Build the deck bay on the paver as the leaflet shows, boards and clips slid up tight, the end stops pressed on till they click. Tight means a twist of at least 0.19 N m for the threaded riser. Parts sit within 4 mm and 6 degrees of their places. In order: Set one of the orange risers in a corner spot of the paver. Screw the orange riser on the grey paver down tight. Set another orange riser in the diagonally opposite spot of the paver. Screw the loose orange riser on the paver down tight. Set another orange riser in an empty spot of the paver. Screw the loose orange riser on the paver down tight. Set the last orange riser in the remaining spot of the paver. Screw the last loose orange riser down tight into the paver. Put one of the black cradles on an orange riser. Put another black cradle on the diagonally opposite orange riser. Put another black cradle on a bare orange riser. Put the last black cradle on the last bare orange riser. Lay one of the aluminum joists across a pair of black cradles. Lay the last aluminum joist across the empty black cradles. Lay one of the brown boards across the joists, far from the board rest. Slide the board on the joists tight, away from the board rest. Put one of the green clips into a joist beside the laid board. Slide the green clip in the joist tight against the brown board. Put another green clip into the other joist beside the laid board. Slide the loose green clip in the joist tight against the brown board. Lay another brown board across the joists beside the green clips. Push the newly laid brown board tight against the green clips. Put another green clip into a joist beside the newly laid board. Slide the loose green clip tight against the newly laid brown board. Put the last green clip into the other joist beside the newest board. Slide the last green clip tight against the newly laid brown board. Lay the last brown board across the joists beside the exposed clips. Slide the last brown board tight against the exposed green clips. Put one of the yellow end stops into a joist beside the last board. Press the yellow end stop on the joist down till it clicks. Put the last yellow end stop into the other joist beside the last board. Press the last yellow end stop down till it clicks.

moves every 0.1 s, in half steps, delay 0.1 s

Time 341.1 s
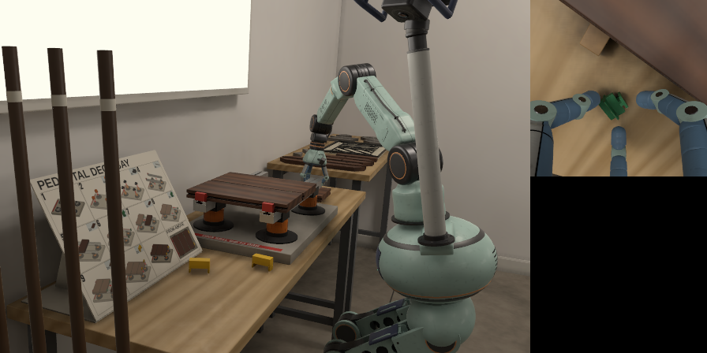C513 R547618737488599489405492530046t500469646i526515646m473516647e574511672

R523488521464498538500
R527492526452496552500
R528498528447496558500
R529502527450498557500
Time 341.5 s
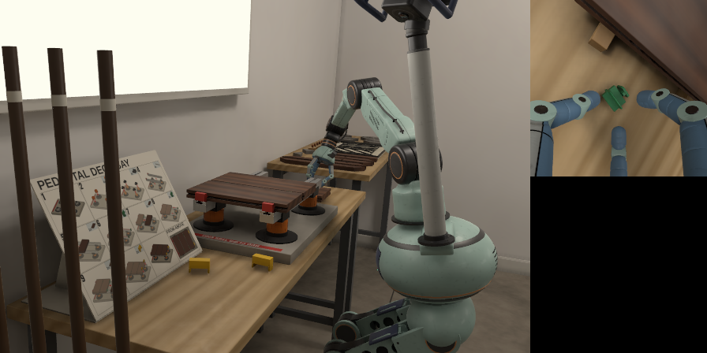C513 R552616742458581458411471535046t500469646i527515646m473516647e586530689

R524502519461500545500
R514504507473500529500
R498510495485498515500
R489514487494500506500
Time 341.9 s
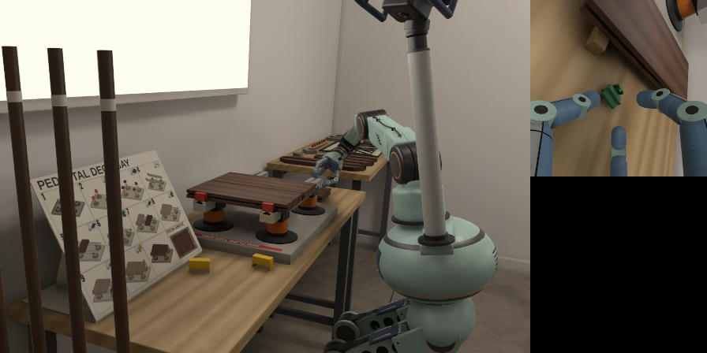C513 R554616743442558443419460542046t500469646i527515646m473516647e595552697

R489510490
hold
hold
hold
R492508494
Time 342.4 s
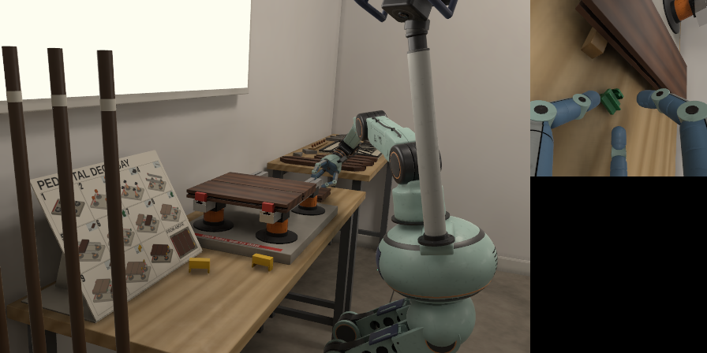C513 R553617742441557443419459542046t500469646i527515646m473516647e594551696

R486514488
R484514487
R485514485
R485514485
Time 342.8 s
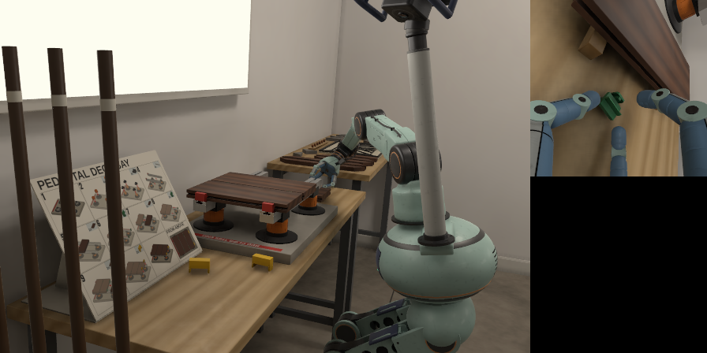C513 R550620740441557443419459542046t500469646i527515646m473516647e591549696

R488512489
R492508494
hold
hold
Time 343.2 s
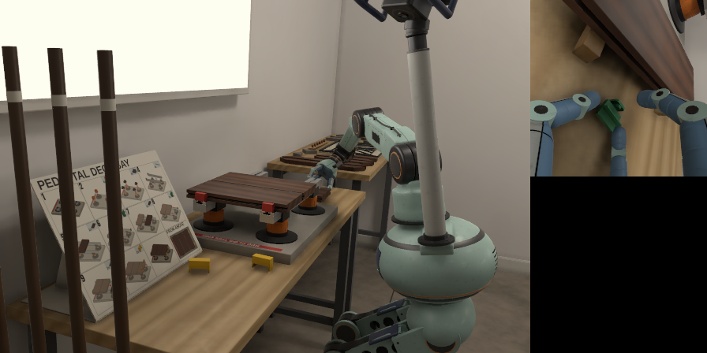C513 R548622738441557443419459542046t500469646i527515646m473516647e590548695

Rt500505500i495497500m505497500
Rt500511500i490494500m510494500
Rt500511500
Rt500502500i496498499m504497499
Rt500504498i494497497m508494496
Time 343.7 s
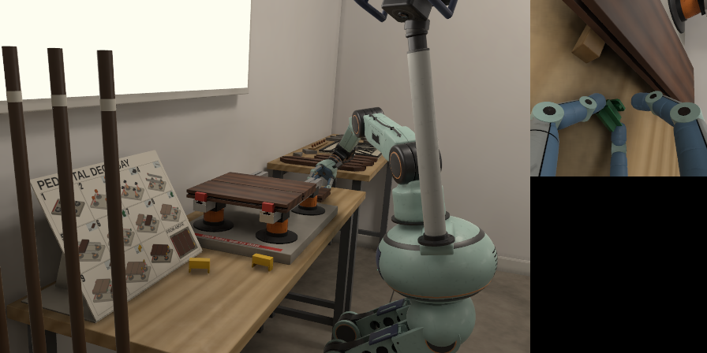C513 R548622738441557443419459542031t500477647i519510647m479513648e590548695

Rt500507496i491495495m512491493
Rt500509496m510492495
Rt500511496i493496497m510490495
Rm508489495
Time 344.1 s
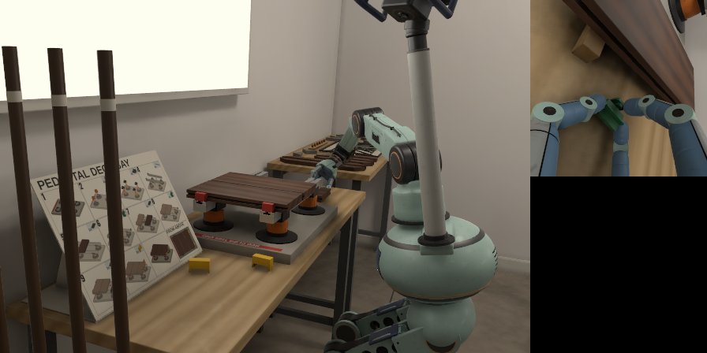C513 R548622738441557443419459542023t500476646i511506642m483514646e590548695

Rm507488495
Rm507487495
R502500501
R509496509
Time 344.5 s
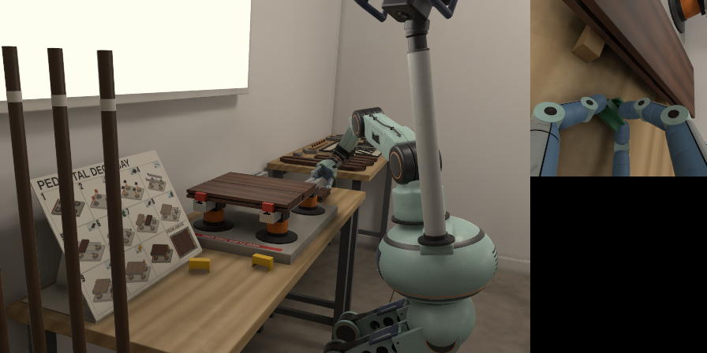C513 R548622738441557443419459542020t500477646i508505641m483514646e590548695

R515492515m506486495
R513486514503500499500
R507478508507500495500
R500480504517500480500
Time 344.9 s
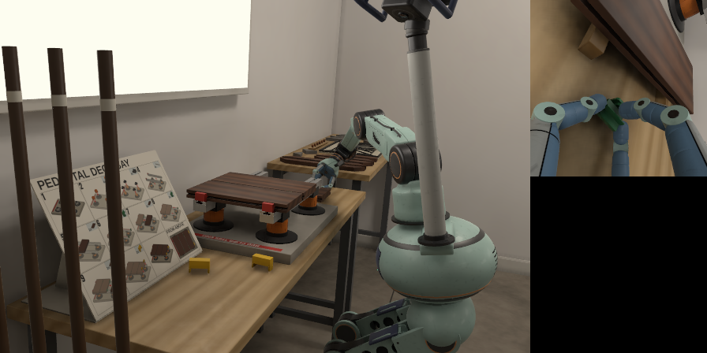C513 R551620740442559444419459542021t500476646i508505641m482513646e592547695

R496488500528500468500
R494492499535500464500
R494494499535500464500
R496496500536500462500
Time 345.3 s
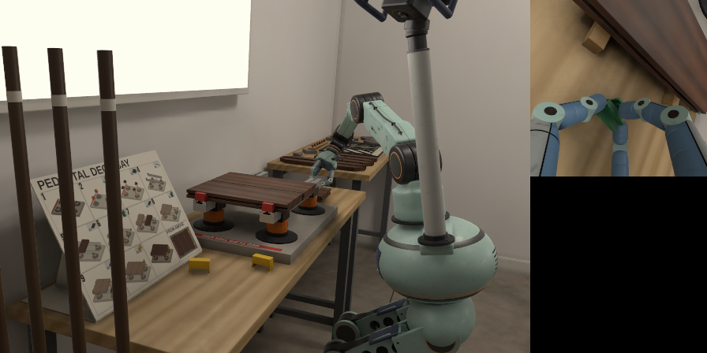C513 R550618741458581459411470534021t500476646i508505641m482513646e584528687

R494496499537500461500
R492498498536500462500m506486495
R493500501534500461500
R493500501534500461500
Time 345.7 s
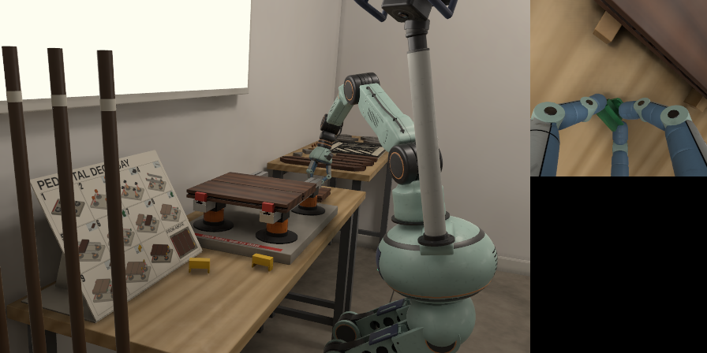C513 R550618742483597483405488528021t500476646i508505641m481512646e575514676

R492502498536500462500
R495506497530500468500
R494508499525500475500
R496514500515500485500
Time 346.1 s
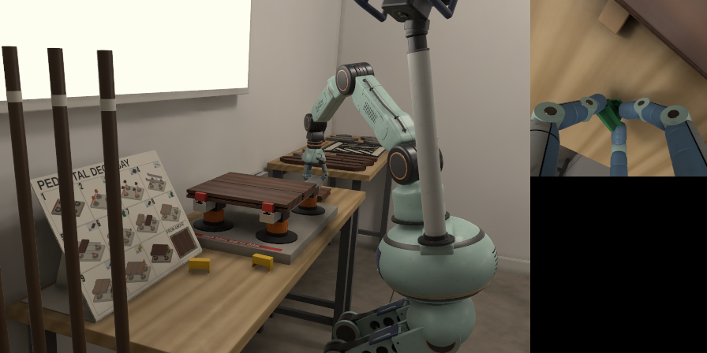C513 R549619742508599508404506527021t500476646i508505641m480512646e568509668

R498518499
R502512501501502498500
hold
hold
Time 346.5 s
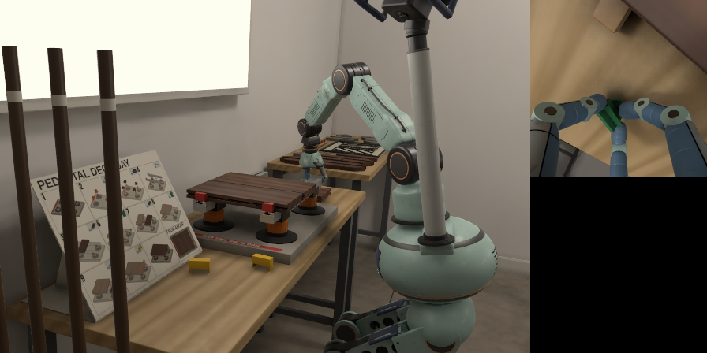C513 R549621742512598512404509528021t500476646i508505641m480512646e567510668

R500504500t501510496i501501501m507488496
R500506500t501509496i502502501m506490496
R496504498t501508497i503502502m506490497
R496502495i503502502m506491497
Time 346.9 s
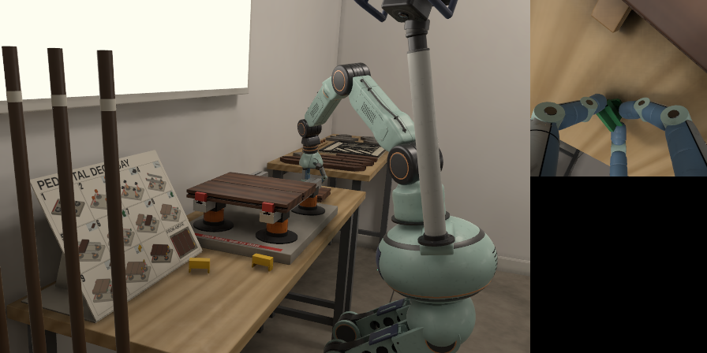C513 R549622742512598512404509528022t500477646i509506642m479512647e567510668

R496502495t501507498m506492497
R496502495i502501501
R494502494t501506498
R494504494m506492497
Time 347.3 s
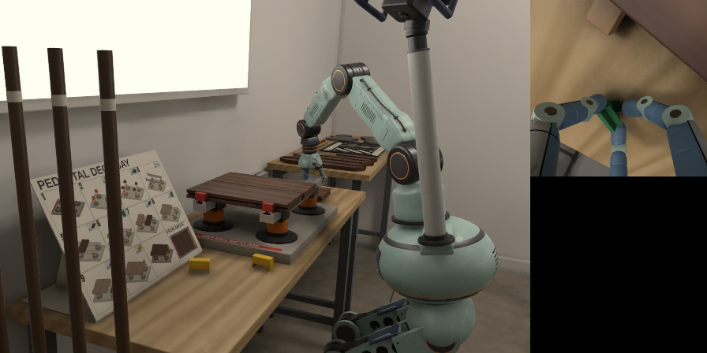C513 R548622741512598512404509528025t500477646i512507644m479512647e566510667

hold
Ri501500500
hold
hold
Rt500503499m503496499
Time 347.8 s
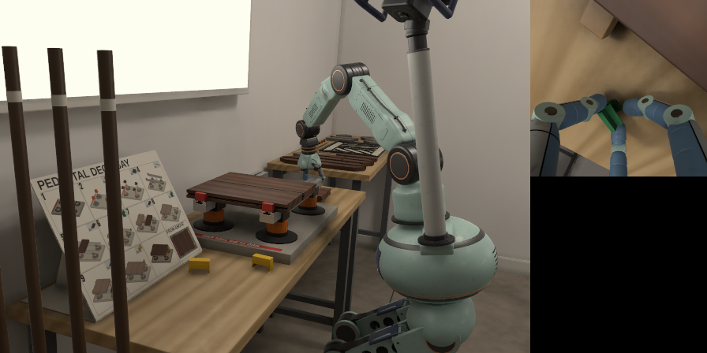C513 R547623741512598512404509528026t500477646i513507644m479512647e566510667

Rt500499500m501500500
Rt500498500i502501500m498501500
Rt500496500i504502500m496502500
R500500500t500493499i510506501m493503499
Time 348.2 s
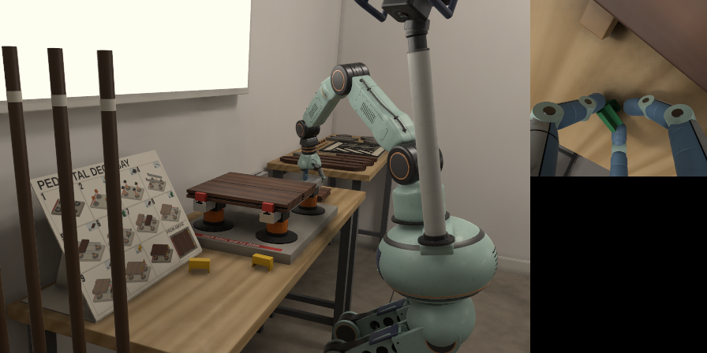C513 R547623741512598512404509528030t500474647i514508644m477513647e566510667

Rt500493500i511506502
Rt500497500i509506502m497502499
Ri506504502
Rm501500500
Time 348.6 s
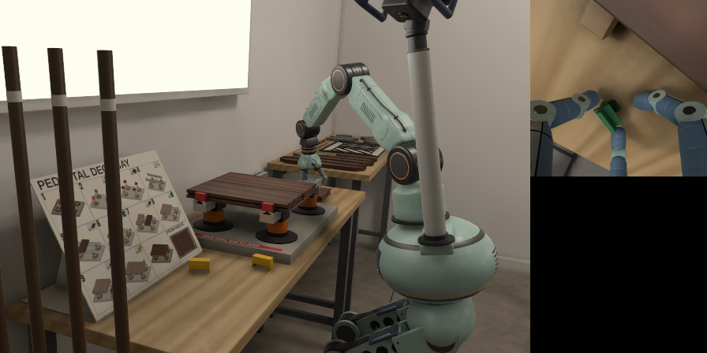C513 R547623741512598512404509528045t500468646i525514646m472516646e566510667

hold
hold
R497480496
R496460495500502500500t500497500i503502500m497501500
R500458500500520504500
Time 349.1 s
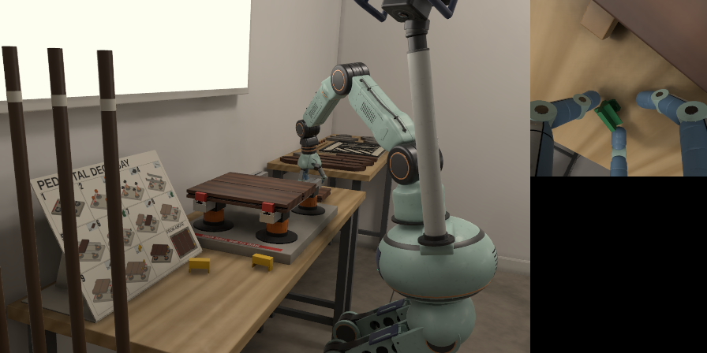C513 R547620740512598512404509528046t500469646i526515646m473516646e566508666

R508468506499544511500
R513472514499564515500
R516474517497576514500
R516478517494580515500
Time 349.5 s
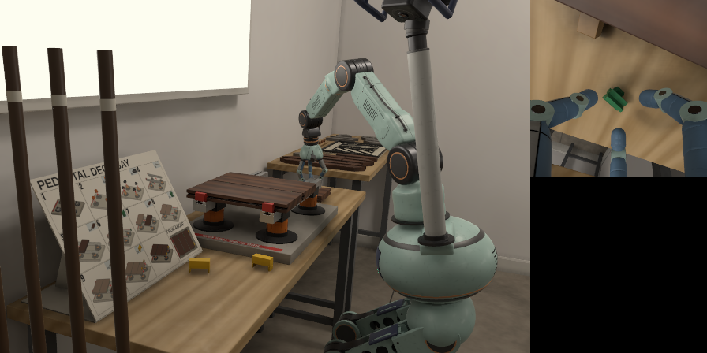C513 R549612742508599508421501561052t500466646i529517646m470517647e570506667

R516482517494580515500
R515486515494570511500
R514494512494556506500
R508506506497532505500
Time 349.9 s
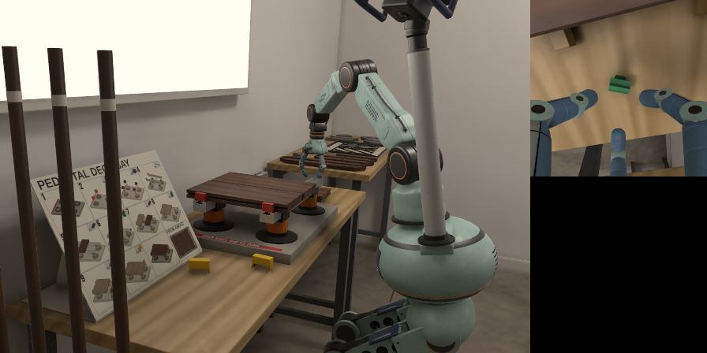C513 R552609745501600501466499594052t500466646i529517646m470517647e573508670

R503516504499512502500
R500512500
R498506499
hold
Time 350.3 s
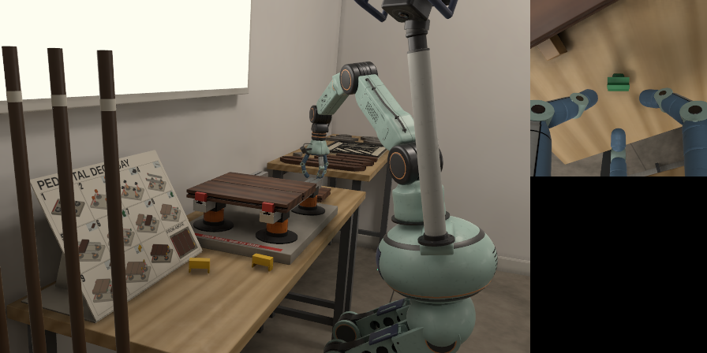C513 R552611746500600500475500597052t500466646i529517646m470517647e573509671

hold
R500520500
R500542500500502500500
R500548500
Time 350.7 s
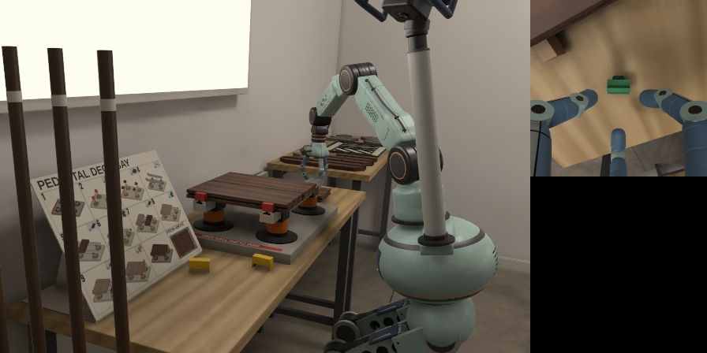C513 R552616746500600500476500597052t500466646i529517646m470517647e573511672

R501542498
R501526498
hold
hold
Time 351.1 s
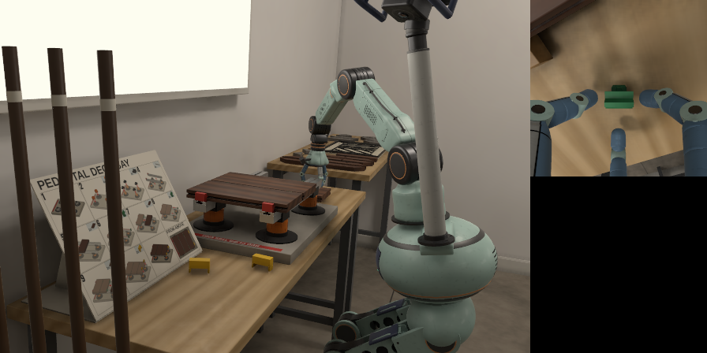C513 R552621746500600500476500597052t500466646i529517646m470517647e572513674

hold
Rt500505500i496497500m504498500
hold
Rt500505500m504498500
Rt500505500i496498500m504498500
Rt500505500i496498500m504498500
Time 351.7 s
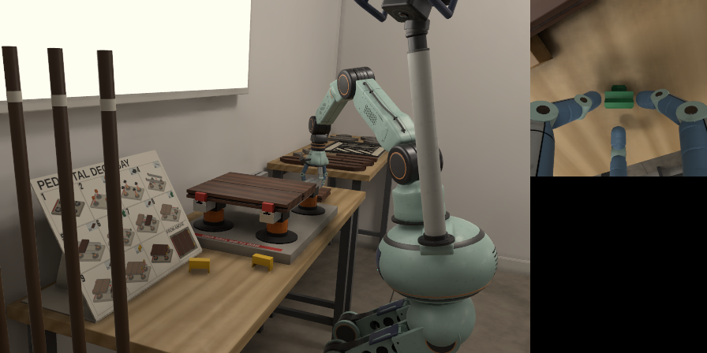C513 R552621746500600500476500597043t500471646i526515646m474515647e572513674

Rt500505500i496498500m504498500
Rt500505500i496498500m504498500
Rt500500501i500499500m504498500
Rt500499500i501500500m504498500
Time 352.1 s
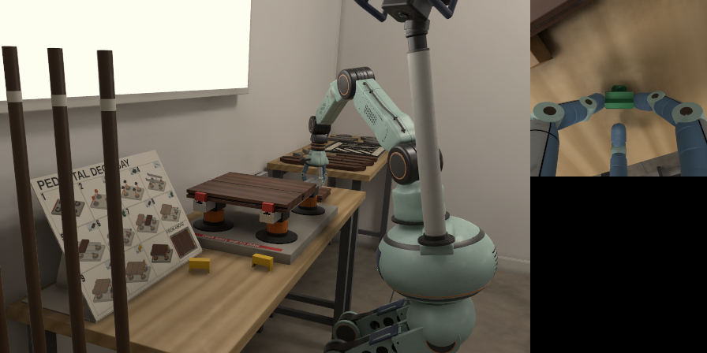C513 R552621746500600500476500597034t500476647i522514647m478512647e572513674

Rm504497500
Rm504497500
Rm504497500
Rm505498500
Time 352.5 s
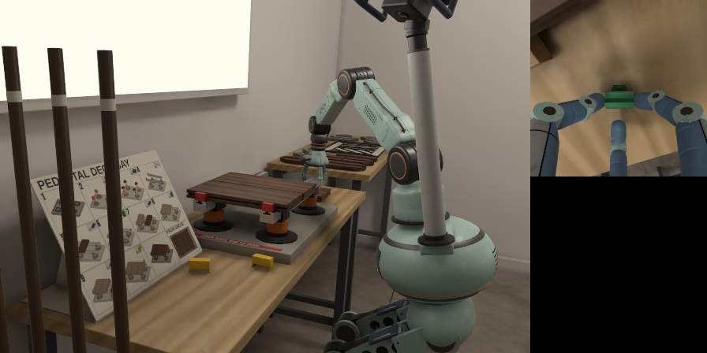C513 R552621746500600500476500597032t500475647i523514647m483510647e572513674

Rm505498500
Rm505498500
Rm505497500
Rm505497500
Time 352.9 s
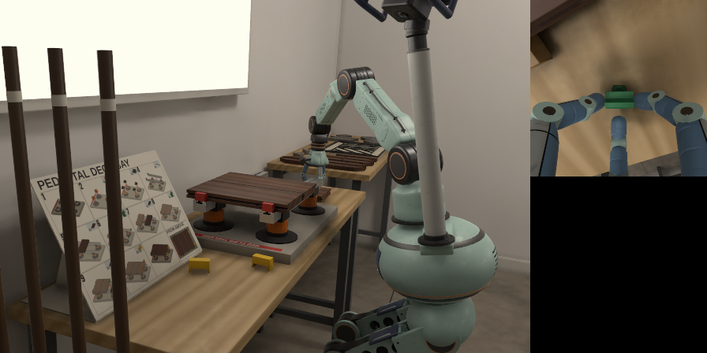C513 R552621746500600500476500597028t500475647i523514647m488507647e572513674

Rm505497500
Rm505497500
Rm505497500
Rt500504499i495497498m504497497
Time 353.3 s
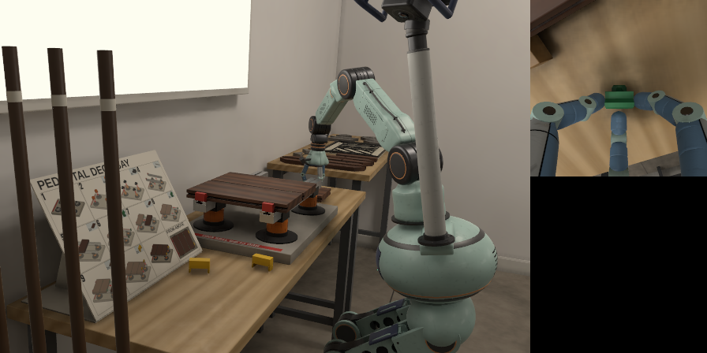C513 R552621746500600500476500597024t500475647i523514647m494504647e572513674

Rt500508497i490494496m507496494
Rt500510496i488493495m508495493
Rt500509497i490493496m506497496
Ri491492496m503499499
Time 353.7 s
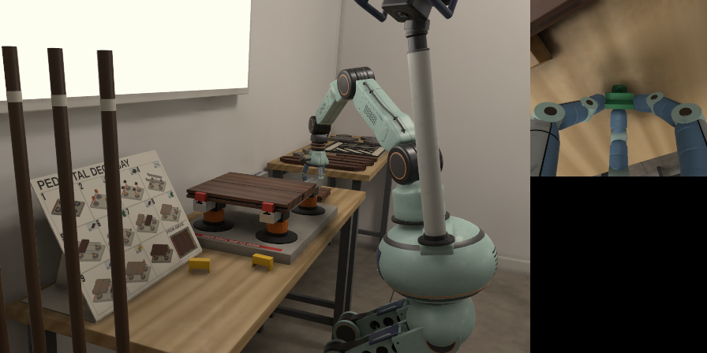C513 R552621746500600500476500597016t500477646i520514646m500500642e572513674

Ri492491496m502499500
Rm501499500
Ri492490496
hold
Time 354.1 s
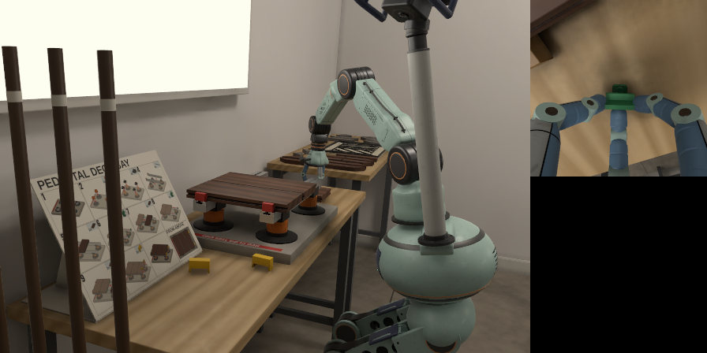C513 R552621746500600500476500597015t500477646i520514646m500500643e572513674

R498490499t500512495i487487493m505497497
R499470497t500514494i485486491m507496495
R499458488502498501500
R499458472503494499500i486485491
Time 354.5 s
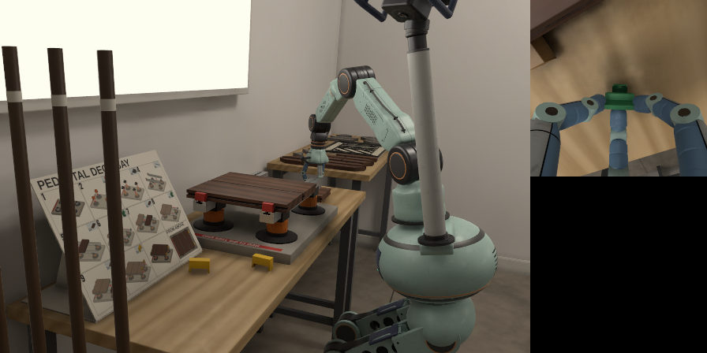C513 R552617745500600500476500597015t500478646i519513646m500500643e573510671

R497460453504490497500
R494458438504488497500
R493454419506484497500t500515493m506497496
R493452401507480495500
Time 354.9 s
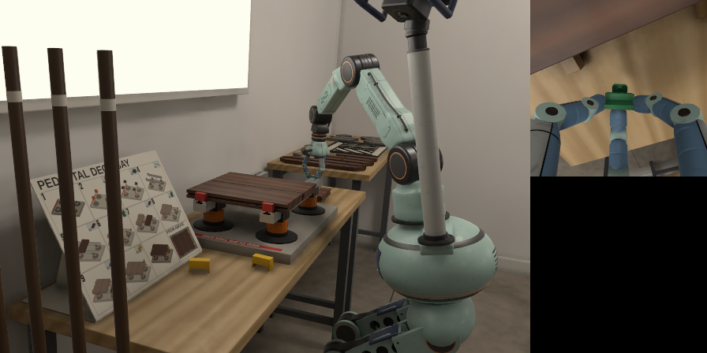C513 R551608734501600504468497595015t500478646i519513646m500500643e573497658

R493450390507478495500i487484491m506498497
R491450389508478493500
R490452386506476492500
R491452384506476492500
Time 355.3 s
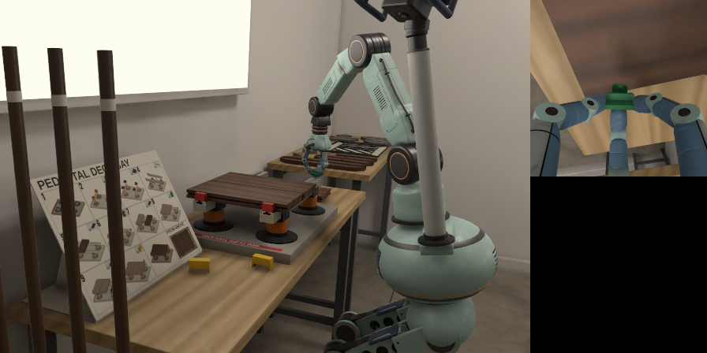C513 R550597710504599512452492587015t500478646i519513646m501500643e577483635

R493458392506480492500i487483491m504498497
R495466407506482494500
R494478426503486495500
R496488444501488494500
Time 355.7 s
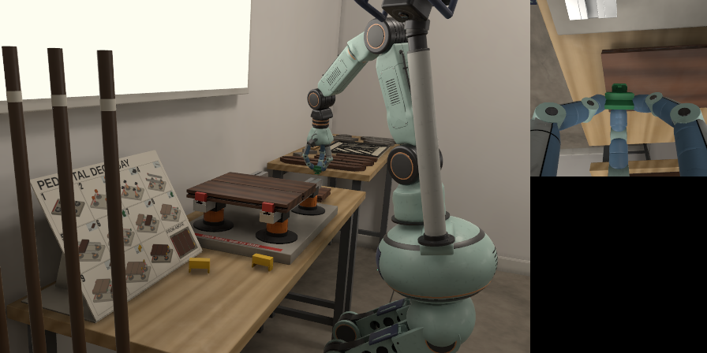C513 R549588688507598518439489579015t500478646i520512646m501500643e585476617

R496500460500492496500m503499498
R497514476501496498500
R498518490
R499510497
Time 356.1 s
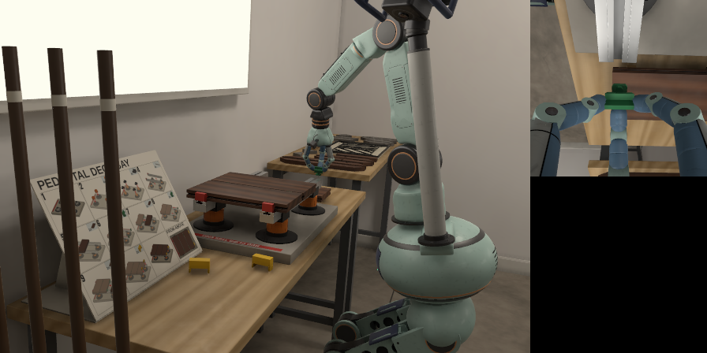C513 R548589681508598520435490575015t500478646i520513646m500500643e587475615

Ri487482490m502500499
hold
hold
R497500492497500501500
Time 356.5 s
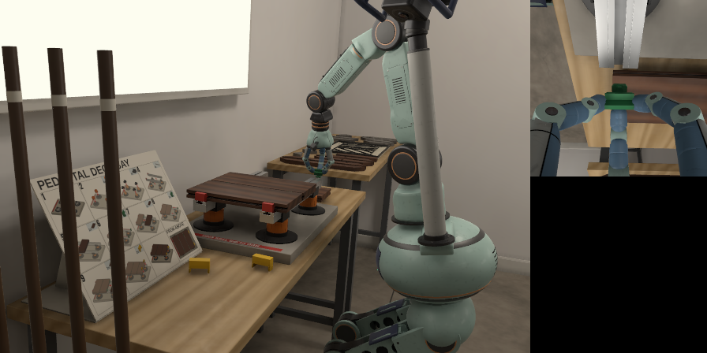C513 R548590681508598520435490575015t500478646i520512646m500500643e586475615

R497502485496500503500
R496502482496502503500
R495502484495502502500
R496500486
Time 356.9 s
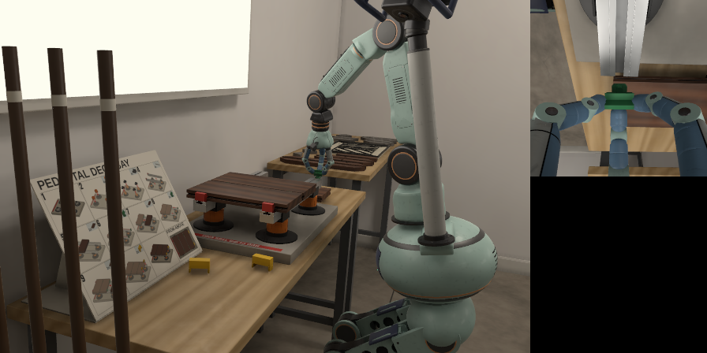C513 R547590677507598517436491576015t500478646i520512646m500500643e587475614

R497500492
R498500495
R497502496
R497504496
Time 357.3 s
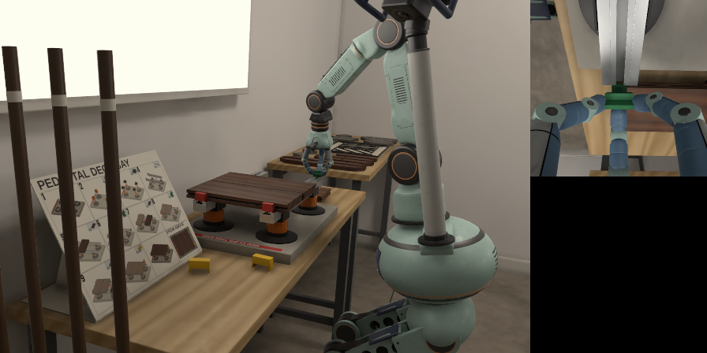C513 R547591675507598516436492576015t500478646i520512646m500500643e587475614

R499504497
R499502497t500516492i486482490
R499502497
R500500496
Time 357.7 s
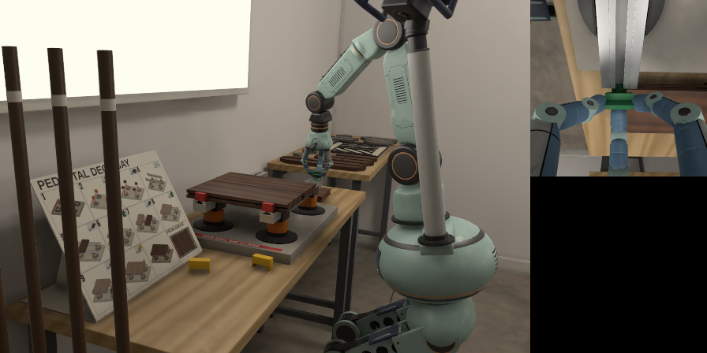C513 R546591675507598516436492576015t500478646i520512646m500500643e587475614

R500496496
hold
hold
hold
